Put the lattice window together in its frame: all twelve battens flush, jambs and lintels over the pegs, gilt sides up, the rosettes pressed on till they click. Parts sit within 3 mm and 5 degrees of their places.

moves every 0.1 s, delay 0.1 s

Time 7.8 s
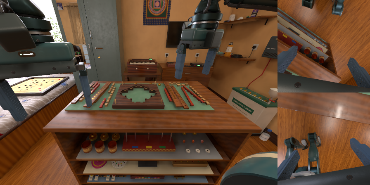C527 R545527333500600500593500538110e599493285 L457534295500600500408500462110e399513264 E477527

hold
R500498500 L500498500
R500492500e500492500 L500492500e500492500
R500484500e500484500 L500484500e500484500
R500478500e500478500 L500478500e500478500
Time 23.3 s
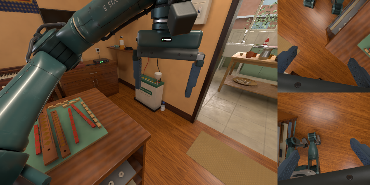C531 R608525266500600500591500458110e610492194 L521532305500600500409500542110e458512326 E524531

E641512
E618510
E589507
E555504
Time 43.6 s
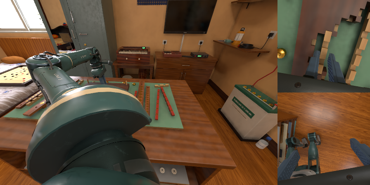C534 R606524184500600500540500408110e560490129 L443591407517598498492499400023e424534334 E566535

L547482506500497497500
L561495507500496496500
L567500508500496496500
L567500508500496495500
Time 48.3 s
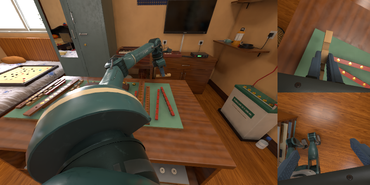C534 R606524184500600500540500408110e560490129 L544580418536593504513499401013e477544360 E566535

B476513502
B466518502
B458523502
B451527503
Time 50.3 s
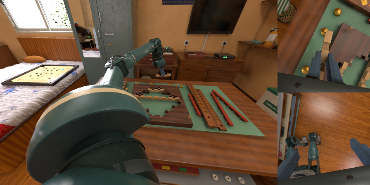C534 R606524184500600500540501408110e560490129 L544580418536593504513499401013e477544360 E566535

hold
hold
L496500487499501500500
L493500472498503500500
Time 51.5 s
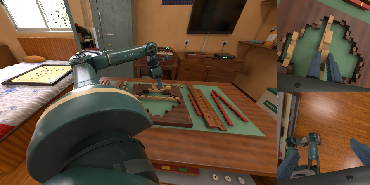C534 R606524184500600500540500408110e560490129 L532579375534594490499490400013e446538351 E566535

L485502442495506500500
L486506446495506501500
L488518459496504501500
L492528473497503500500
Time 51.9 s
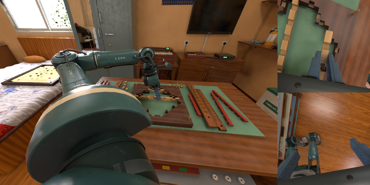C534 R606524184500600500540500408110e560490129 L525581352532593482491484402013e436534345 E566535

L496530487
L499525496
L500514499
hold
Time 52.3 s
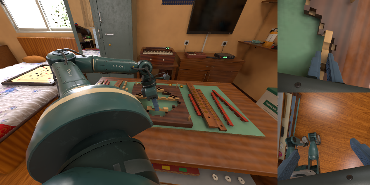C534 R606524184500600500540500408110e560490129 L524593347532593480490482402013e434533343 E566535

hold
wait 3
L501500500
hold
hold
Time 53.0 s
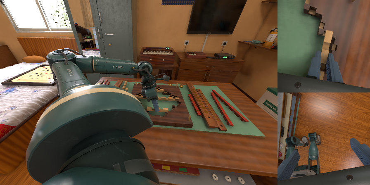C534 R606524184500600500540501408110e560490129 L524593347532593480490482402013e434533343 E566535

hold
L500501501
L500503501500500501500
L500504501500499501500
L501503501500498500500
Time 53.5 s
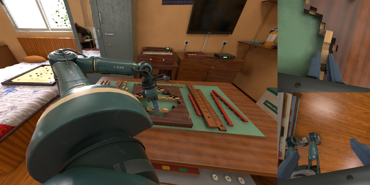C534 R606524184500600500540500408110e560490129 L524594347531593480490482402013e434533343 E566535

L502502501
L501502500500499499500
L500502501
L500503501501501499500
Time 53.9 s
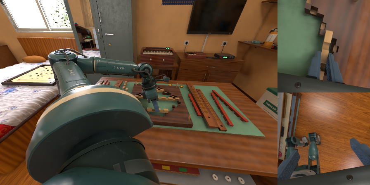C534 R606524184500600500540501408110e560490129 L524595347532593480491482402013e434533344 E566535

L500503501504502499500
L500504500507501498500
L500504500509500498500
L500505500508500498500
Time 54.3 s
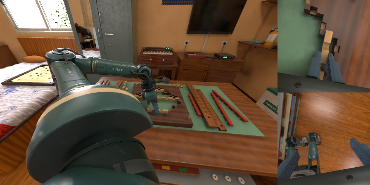C534 R606524184500600500540501408110e560490129 L524596347534593486489489401013e433532343 E566535

L500506500507500499500
L500506500505500499500
L500505500503500499500
L500503500
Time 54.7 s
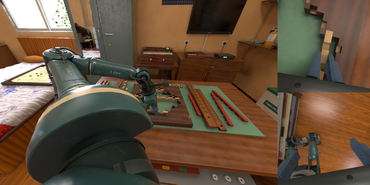C534 R606524184500600500540500408110e560490129 L524598347536593495489499401013e432531341 E566535

hold
hold
L500500500500500500514
L500500500500500500505
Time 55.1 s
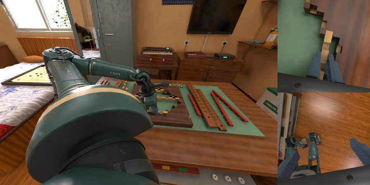C534 R606524184500600500540500408110e560490129 L524599347536593495489499401014e432531341 E566535

L500498500
L500485500
L499470500500501501507e494503496
L494461503500506502500
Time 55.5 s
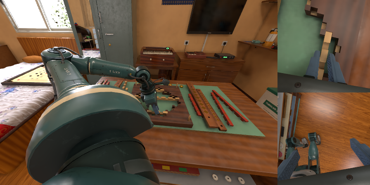C535 R606524184500600500540500408110e560490129 L524595347536593495489499401018e432531341 E566535

L486461507500512503500
L476475513501522505500
L467491517502530507500
L463499520504534507500
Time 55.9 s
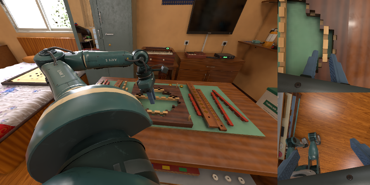C534 R606524184500600501540501408110e560490129 L517582351529595489466499406025e429531338 E566535

L462500520505535507500e496502496
L462500521505535507500e495502496
L462501522506535506500e495500495
L462501522507535506500e493499493
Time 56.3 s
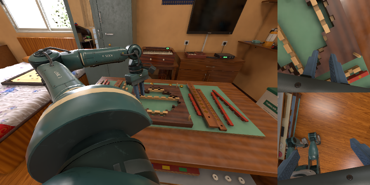C534 R606523184500600501540501408110e560490129 L501581360513598485424500435025e427531336 E566535

L463500522508535505500
L463500523508535503500
L464503523508534502500
L468513521508531501500
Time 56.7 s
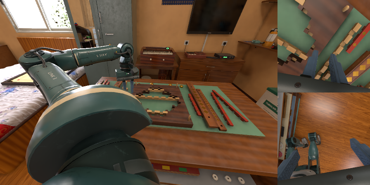C534 R606524184500600500540501408110e560490129 L485582369502600492402500480025e423530332 E566535

L475522517507525501500
L485526510504515501500e494504493
L494525504502507500500e498504498
L499516501e500502500
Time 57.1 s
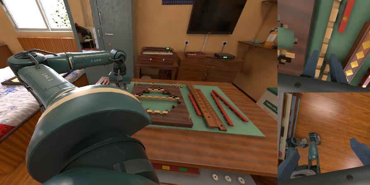C534 R606524184500600501540501408110e560490129 L476590375500600499400500510025e419530328 E566535

Le500500500
L500500499
hold
L500502500
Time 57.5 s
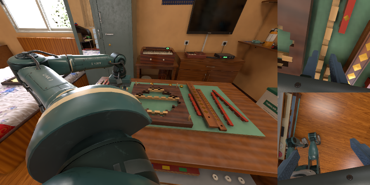C534 R606524184500600500540500408110e560490129 L476593375500600500401500511025e419531327 E566535

L500508500
L500514500
L500517500
L500515500
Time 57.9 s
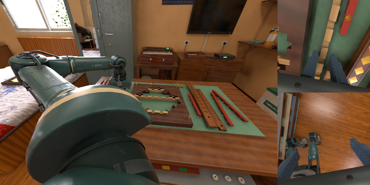C534 R606524184500600500540500408110e560490129 L476597375500600500401500511025e419531328 E566535

L500512500
L500508500
L500504500
hold
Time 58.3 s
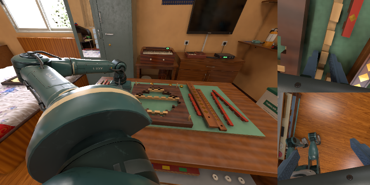C534 R606524184500600500540501408110e560490129 L476602375500600500401500511025e420531328 E566535

hold
L501500500501500500482
hold
L500500500
hold
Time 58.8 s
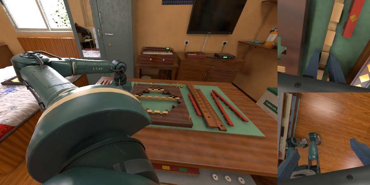C534 R606524184500600500540501408110e560490129 L476602375500600501401500511015e420531328 E566535

hold
hold
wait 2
L500486500e498503498
L500471500
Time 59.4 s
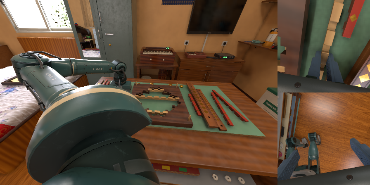C534 R606524184500600500540500408110e560490129 L476602375500600501401500511013e420531328 E566535

L501460500500499500500
L503458499499497501500
L514464498499487502500
L525475497500477503500
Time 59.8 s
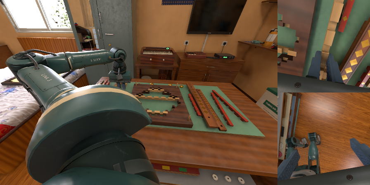C534 R606524184500600500540500408110e560490129 L477585375500600501400499507013e419531327 E566535

L533488496500470504500e520502525
L536496495499468503500e525505528
L537499495499467503500e527507528
L537500495499467503500
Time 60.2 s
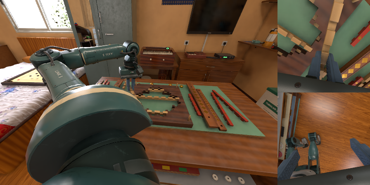C534 R606524184500600500540500408110e560490129 L491580373494600499407494464013e427531337 E566535

L537500495499466503500
L537500495498466503500
L537500494497466503500
L538500494497467502500
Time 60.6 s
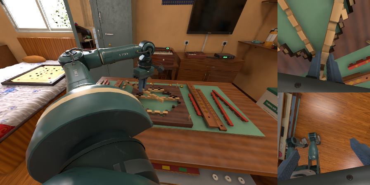C534 R606524184500600500540500408110e560490129 L507580371491599493436489424013e440534348 E566535

L538502494498467502500
L536506494497467501500
L529517495498473501500
L521528497498481500500
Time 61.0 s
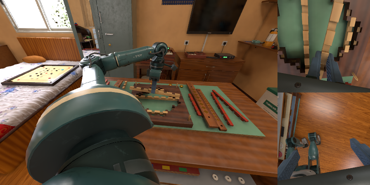C534 R606524184500600500540500408110e560490129 L522582368494599484478483404013e454540355 E566535

L511530499499490500500
L504525499
L501515500
hold
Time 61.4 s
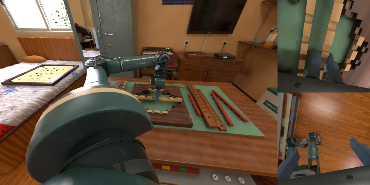C534 R606524184500600500540500408110e560490129 L526593368495598483490482402013e457543356 E566535

L499500500
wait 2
L500500500
L499501500
L499503500500500501500
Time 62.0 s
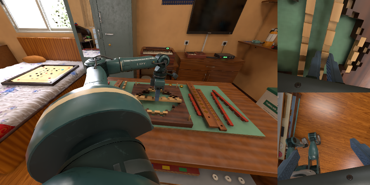C534 R606524184500600500540500408110e560490129 L526594368495598483490482402013e457543356 E566535

L500504500
L501503500
L502502501
hold
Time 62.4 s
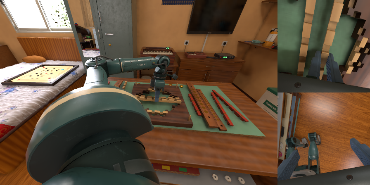C535 R606524184500600500540500408110e560490129 L526595368494598483490482402013e457543356 E566535

L501502500
L500502500501500499500
L499502501503500499500
L499502501506500499500
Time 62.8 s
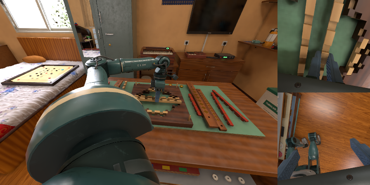C534 R606524184500600500540500408110e560490129 L526596368495598483490483402013e457543356 E566535

L500504500509500499500
L500505499509500499500
L500505499507500499500
L500505500505500499500
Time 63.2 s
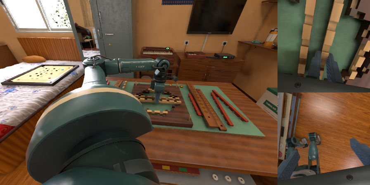C534 R606524184500600500540500408110e560490129 L526597368497600494489494401013e455542355 E566535

L500506500503500499500
hold
L500502500501500500500
hold
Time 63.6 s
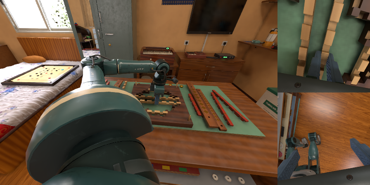C534 R606524184500600500540500408110e560490129 L526599368498600499489499401013e454541355 E566535

hold
hold
L499501500500500501500
L499502500
hold
L499503500500500502500
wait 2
